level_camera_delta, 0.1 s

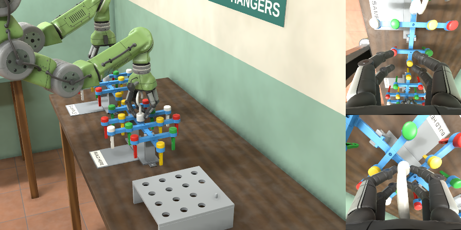R -104 625 1394, 0 100 0, -93 0 37, 22, tips 18 -18 146, 18 20 146, -18 6 142, -18 -6 142. L -268 549 1672, 0 100 0, 92 0 38, 40, tips 18 28 147, 18 -28 147, -18 -28 147, -18 28 147. Base. Camera 1584, 0 41 91, 100 0 0

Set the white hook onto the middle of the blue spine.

R508501494500556500485t500516494i500477491m500492496r500508496 L500500500500500500499t500500500i500500500m500500500r500500500 B500500500
